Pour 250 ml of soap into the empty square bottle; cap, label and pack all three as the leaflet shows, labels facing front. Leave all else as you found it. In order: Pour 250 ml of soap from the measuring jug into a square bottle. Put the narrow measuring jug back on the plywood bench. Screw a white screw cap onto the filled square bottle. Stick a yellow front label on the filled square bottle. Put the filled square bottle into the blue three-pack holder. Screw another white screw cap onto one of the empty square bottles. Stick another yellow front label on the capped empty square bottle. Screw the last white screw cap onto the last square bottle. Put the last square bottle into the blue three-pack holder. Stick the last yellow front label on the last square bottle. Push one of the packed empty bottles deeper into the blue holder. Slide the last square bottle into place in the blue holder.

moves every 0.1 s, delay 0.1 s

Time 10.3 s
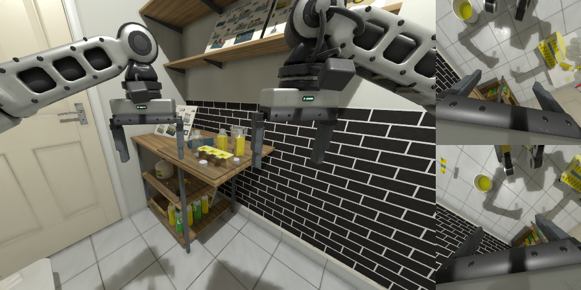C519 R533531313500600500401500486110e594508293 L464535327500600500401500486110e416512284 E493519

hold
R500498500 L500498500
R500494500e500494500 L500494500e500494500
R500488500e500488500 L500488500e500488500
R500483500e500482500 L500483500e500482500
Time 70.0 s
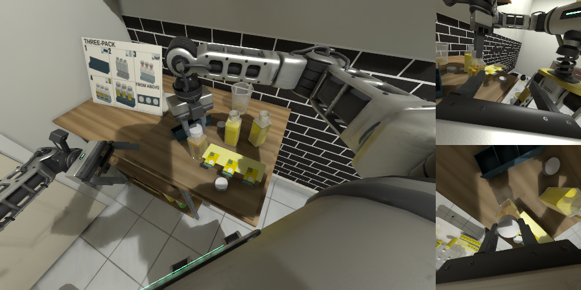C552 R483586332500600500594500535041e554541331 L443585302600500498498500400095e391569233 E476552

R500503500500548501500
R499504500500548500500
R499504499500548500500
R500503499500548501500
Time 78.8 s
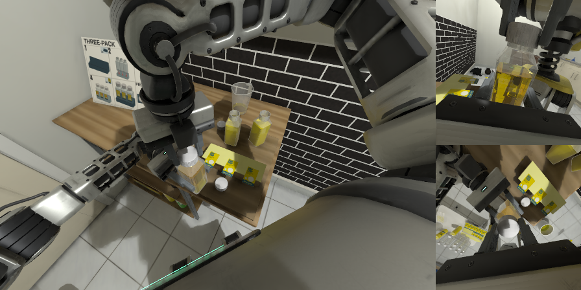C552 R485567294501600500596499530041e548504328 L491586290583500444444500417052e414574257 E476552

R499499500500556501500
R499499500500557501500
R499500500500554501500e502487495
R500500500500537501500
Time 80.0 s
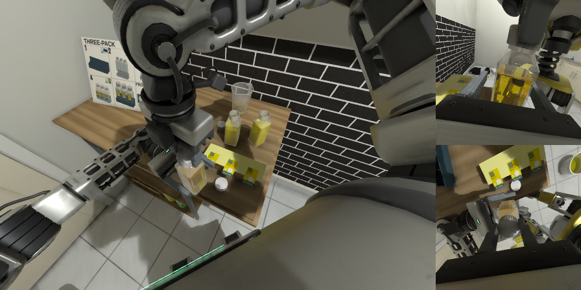C552 R484567294499600500582501443041e548498326 L491586290582501443443500418086e414574258 E476552

L485500511
R501499501 L472500520499499500500
R506499503500495502500 L469501523495498501500
R514500506500489506500 L474502520489495502494
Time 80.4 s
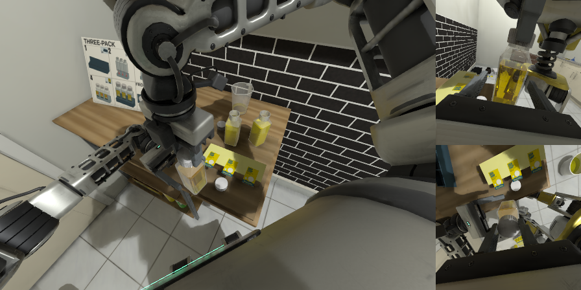C552 R485567295499600500583501444041e548498326 L483586296583500444444499417086e414572259 E476552

R526500512500480512500e557512499 L490506513478490506500
R536500517501473517500e582521491 L504510506467484509495
R540499518501470518500e592527479 L510512502461482510500
R540500516501470518500e587533466 L510512502461482510500
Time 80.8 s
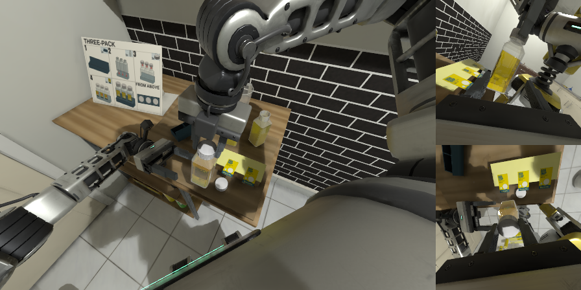C552 R499567301477597496595522478041e581507322 L480589301593490465464456418074e410575253 E476552

R538499516501470518500 L509512502462482510493
R538499515501471517500 L508513503463483510500
R539499515502472517500 L507514503464483509500
R539499515502471517500 L507514503464483509494
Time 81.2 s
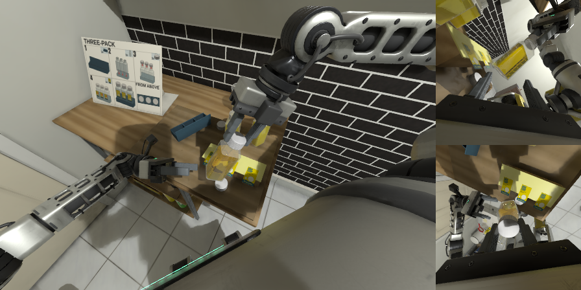C552 R515567308457588483587546517041e609522303 L484595302600493495491414449067e402576242 E476552

R539499515501470518500 L506514502464482510500
R539499515501470518500 L505513503463482510493e479483489
R529499510501479513500 L505514503460481511500
R513499504501491506500 L506516503457480511470
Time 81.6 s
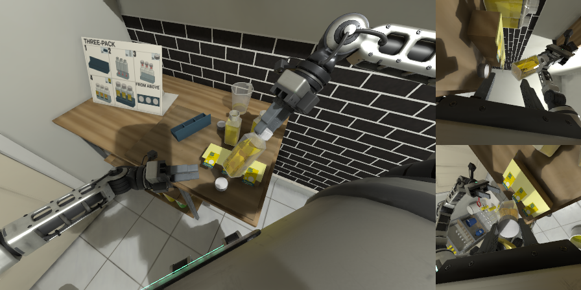C552 R530567314447577465561564547041e617528290 L487601303597513521512401503054e393570237 E476552

L506514506468484508500
L508512510485492504500
L509507508
hold
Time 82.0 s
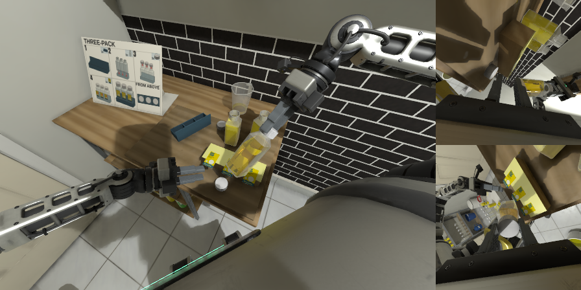C552 R531567314447577464560564549041e618528290 L490606305592527529516407534024e392564241 E476552

hold
R499499500500500501500
hold
hold
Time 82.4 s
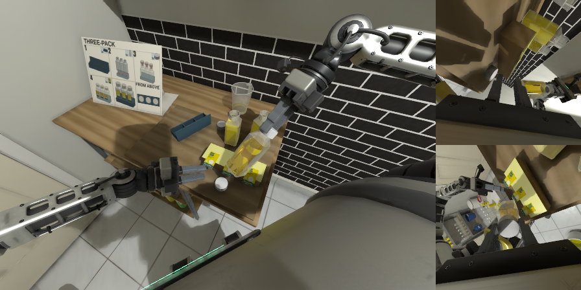C552 R531567314447577465560564549041e618528290 L490606306592527529517407534024e393564243 E476552

hold
hold
L499501500
hold
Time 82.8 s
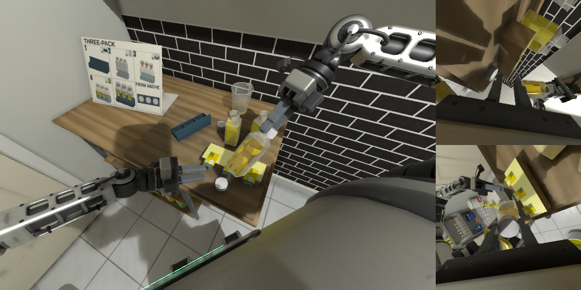C552 R531567314447577465560564549041e618528290 L490606306592527529517407534024e393564243 E476552

hold
hold
hold
hold
